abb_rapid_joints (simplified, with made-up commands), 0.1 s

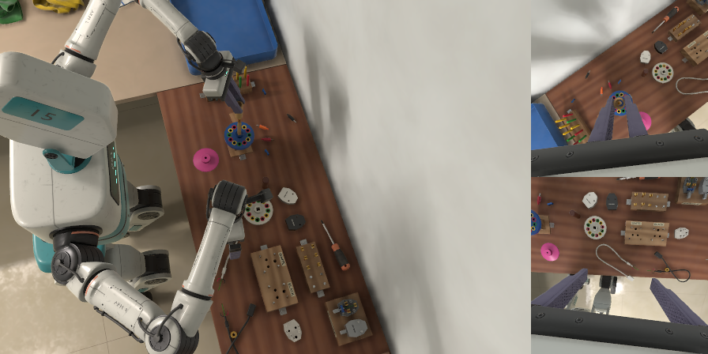R joints 119 45 -92 104 -65 102 -119, 409 -200 311, 0 0 -100, 0 -100 0, 128. L joints 130 46 -113 109 -75 70 37, 495 166 287, 34 -15 -93, -39 -92 1, 21. Torso joints 292. Base. Camera 366 -513 1514, 12 34 -93, 98 -19 6
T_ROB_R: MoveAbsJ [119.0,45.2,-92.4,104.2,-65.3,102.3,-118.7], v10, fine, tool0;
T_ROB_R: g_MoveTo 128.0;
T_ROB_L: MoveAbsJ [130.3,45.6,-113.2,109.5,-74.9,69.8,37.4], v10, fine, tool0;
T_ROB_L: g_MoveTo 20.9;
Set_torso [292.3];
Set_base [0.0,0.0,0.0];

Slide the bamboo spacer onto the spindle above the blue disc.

T_ROB_R: MoveAbsJ [119.2,45.1,-92.4,104.1,-65.2,102.5,-118.7], v10, fine, tool0;
T_ROB_L: MoveAbsJ [130.7,45.8,-115.3,109.6,-75.7,68.7,38.0], v100, fine, tool0;
T_ROB_L: g_MoveTo 0.3;
Set_torso [291.4];
Set_base [0.0,0.1,0.0];
